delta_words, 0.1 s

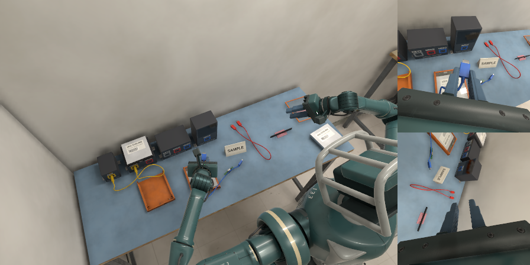R 341 851 647, -72 64 28, -59 -77 23, 23. L -16 967 505, 4 64 76, 100 -1 -5, 19. Base. Camera 1196, -3 83 55, 100 4 0

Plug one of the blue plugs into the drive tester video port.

R right 0 L left 15 up 2 away 5 ccw 7 close 19 B500500500
